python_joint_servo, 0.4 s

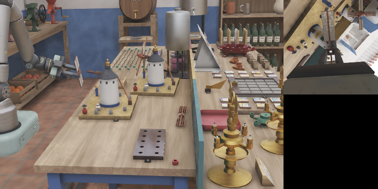R joints -76 11 6 143 -102 66 21, 288 347 192, 93 22 -30, 6 70 71, 23. Torso joints 451. Base. Camera 795 -1416 647, -10 95 -31, 99 10 -3
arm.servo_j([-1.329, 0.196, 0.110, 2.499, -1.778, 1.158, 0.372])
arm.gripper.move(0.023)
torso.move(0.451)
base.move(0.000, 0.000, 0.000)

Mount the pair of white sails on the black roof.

arm.servo_j([-1.320, 0.196, 0.106, 2.485, -1.782, 1.148, 0.359])
arm.gripper.move(0.000)
